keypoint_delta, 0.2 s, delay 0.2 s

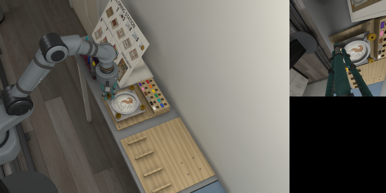R -120 1376 1009, 0 100 0, 68 0 73, 28. Base. Camera 2295, 3 81 59, 100 -4 0

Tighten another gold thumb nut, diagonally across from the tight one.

R500500501513500539487500464 B500500500
